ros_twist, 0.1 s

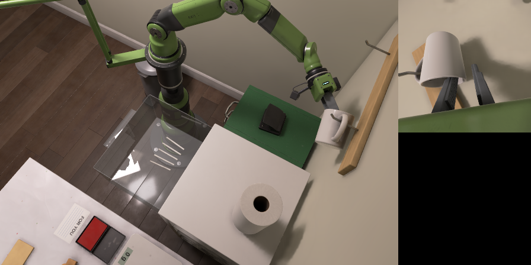R 535 422 450, 97 8 -21, -22 29 -93, 30. Camera 801 -51 1225, -40 9 -91, 24 97 -1

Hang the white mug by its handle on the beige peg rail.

twist: {linear: {x: -0.109, y: -0.001, z: 0.026}, angular: {x: 0.00, y: 0.00, z: 0.00}}
gripper: {position: 0.036}
